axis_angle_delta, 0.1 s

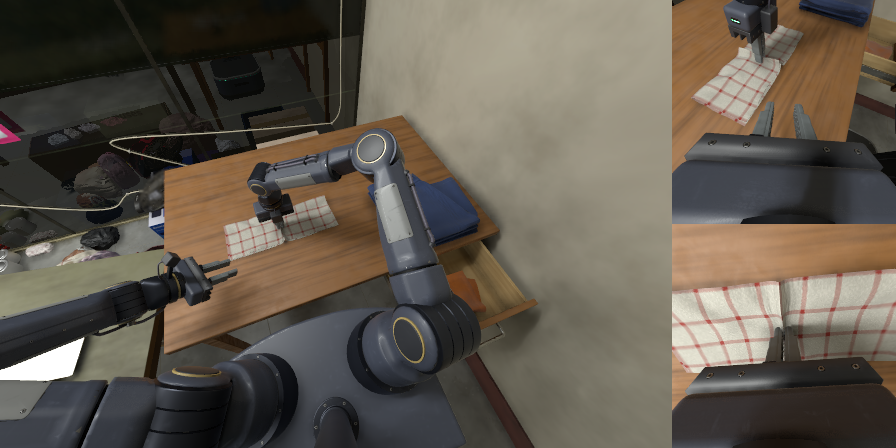R 526 28 795, 0 0 -100, 7 -100 0, 2. L 374 182 872, 36 -75 -56, -90 -43 0, 28. Base. Head -17 57. Camera 40 -19 1504, 51 -16 -84, -30 -96 0

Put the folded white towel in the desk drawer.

right position: 0.1 0.0 0.6; rotation: -0.85 0.48 0.21 0.1; gripper: 0.4
left position: 0.0 0.0 0.0
base: 0.0 0.0 0.0
